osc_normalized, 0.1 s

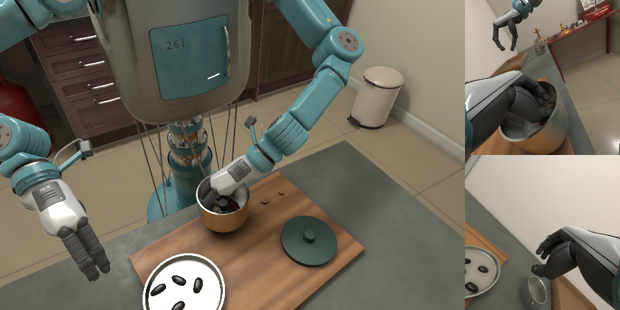R 534 -336 194, 48 9 -87, 86 15 49, 23, tips 15 28 124, 23 66 125, 6 66 126. L 423 -89 70, -26 -24 -94, -26 95 -17, 16, tips 14 -31 125, 23 -61 125, 6 -62 125. Base. Camera 818 -258 633, -62 34 -70, 47 88 0

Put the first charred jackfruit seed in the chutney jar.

[0.000, 0.000, 0.000, 0.000, 0.000, 0.000, 0.53, 0.000, 0.000, 0.000, 0.000, 0.000, 0.000, 0.000, 0.000, 0.000, 0.000, 0.000, 0.000, 0.000, 0.000, 0.000, 0.60, 0.000, 0.000, 0.000, 0.000, 0.000, 0.000, 0.000, 0.000, 0.000, 0.000, 0.000, 0.000]
